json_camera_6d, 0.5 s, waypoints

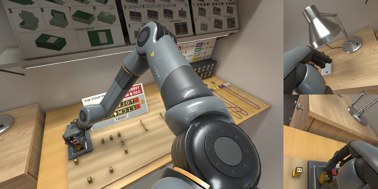R -300 234 608, -1 80 60, -99 -7 8, 11, tips 16 26 124, 25 63 125, 6 45 64, -14 43 56. L -534 104 179, 0 79 61, 78 38 -50, 96, tips 17 13 122, 29 -106 123, 6 -107 125, -18 -107 121. Base. Head -51 38. Camera 1493, 0 -79 -61
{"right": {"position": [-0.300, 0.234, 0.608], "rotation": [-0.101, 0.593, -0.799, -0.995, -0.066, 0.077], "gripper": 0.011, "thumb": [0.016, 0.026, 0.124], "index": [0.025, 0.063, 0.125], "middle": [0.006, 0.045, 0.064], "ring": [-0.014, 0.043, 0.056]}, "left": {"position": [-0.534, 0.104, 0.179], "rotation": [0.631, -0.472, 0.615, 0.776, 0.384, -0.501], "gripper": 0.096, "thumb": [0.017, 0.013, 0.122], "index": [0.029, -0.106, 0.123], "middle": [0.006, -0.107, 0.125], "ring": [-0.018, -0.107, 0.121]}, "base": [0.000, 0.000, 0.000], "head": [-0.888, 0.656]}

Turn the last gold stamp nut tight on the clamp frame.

{"right": {"position": [-0.298, 0.235, 0.609], "rotation": [-0.339, 0.575, -0.745, -0.941, -0.207, 0.268], "gripper": 0.000, "thumb": [0.020, 0.041, 0.120], "index": [0.024, 0.052, 0.121], "middle": [0.006, 0.044, 0.064], "ring": [-0.014, 0.043, 0.056]}, "left": {"position": [-0.534, 0.103, 0.178], "rotation": [0.632, -0.472, 0.615, 0.775, 0.385, -0.501], "gripper": 0.096, "thumb": [0.017, 0.013, 0.122], "index": [0.029, -0.106, 0.123], "middle": [0.006, -0.107, 0.125], "ring": [-0.018, -0.107, 0.121]}, "base": [0.000, 0.000, 0.001], "head": [-0.886, 0.656]}
